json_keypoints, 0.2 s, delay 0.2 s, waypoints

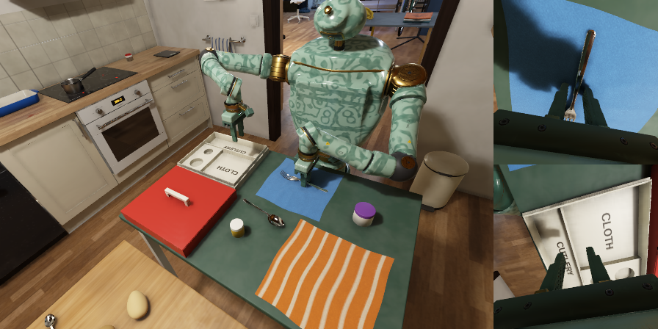R 400 -274 133, 1 0 -100, 100 1 1, 35. L 406 28 15, -1 0 -100, 100 -2 -1, 25. Base. Camera 1055 260 681, -61 -47 -64, -54 83 -10
{"right": {"points": [399.3, -274.3, 253.2, 372.8, -274.6, 133.0, 427.8, -274.2, 133.4]}, "left": {"points": [406.8, 28.3, 134.8, 428.6, 27.4, 14.7, 383.8, 28.3, 14.9]}, "base": [0.0, 0.0, 0.000]}

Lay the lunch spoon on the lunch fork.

{"right": {"points": [427.2, -244.5, 263.2, 400.9, -244.3, 142.9, 455.9, -244.0, 143.5]}, "left": {"points": [403.9, 50.4, 174.8, 427.6, 49.6, 54.8, 379.7, 50.5, 54.9]}, "base": [0.2, -0.3, 0.000]}
